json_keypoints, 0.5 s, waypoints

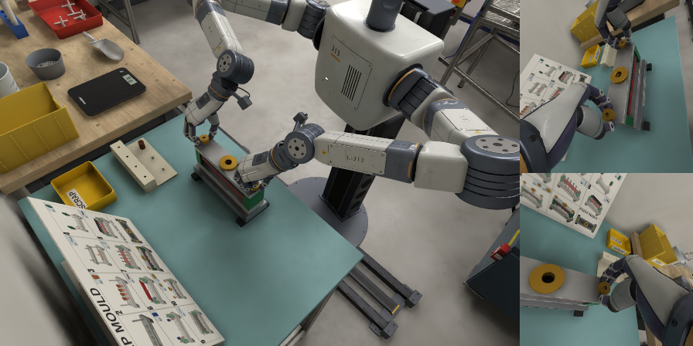R 531 -91 997, 0 1 -100, 99 -13 0, 20, tips 14 27 124, 24 62 125, 6 63 125, -10 41 57, -22 41 52. L 493 115 996, 0 1 -100, -73 69 0, 21, tips 14 -27 124, 24 -63 125, 7 -63 125, -10 -42 57, -22 -41 51. Base. Camera 784 535 1709, -36 -49 -79, -84 54 5
{"right": {"points": [530.6, -91.7, 1117.0, 511.1, -88.5, 997.0, 551.1, -93.6, 997.1], "thumb": [14.4, 27.2, 124.3], "index": [24.0, 62.4, 125.2], "middle": [5.6, 62.5, 125.0], "ring": [-9.7, 40.9, 57.3], "little": [-21.6, 41.1, 51.8]}, "left": {"points": [492.9, 113.7, 1116.0, 478.3, 128.5, 996.0, 507.8, 100.6, 995.9], "thumb": [14.4, -27.3, 124.1], "index": [23.6, -62.9, 124.7], "middle": [6.6, -63.0, 125.3], "ring": [-10.3, -41.6, 56.6], "little": [-21.8, -41.5, 51.4]}, "base": [0.0, 0.0, 0.000]}

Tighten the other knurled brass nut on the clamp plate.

{"right": {"points": [530.5, -91.9, 1117.0, 522.7, -81.7, 997.0, 538.7, -102.0, 997.0], "thumb": [16.2, 39.5, 121.2], "index": [22.7, 56.4, 122.8], "middle": [6.0, 56.9, 122.9], "ring": [-10.2, 41.7, 56.5], "little": [-21.3, 41.1, 51.7]}, "left": {"points": [492.1, 113.9, 1116.0, 491.7, 126.8, 996.0, 492.8, 101.0, 996.0], "thumb": [15.5, -34.1, 122.1], "index": [22.8, -59.1, 123.7], "middle": [6.2, -57.1, 123.3], "ring": [-10.2, -43.1, 55.8], "little": [-21.5, -41.5, 51.1]}, "base": [0.0, -0.1, 0.000]}
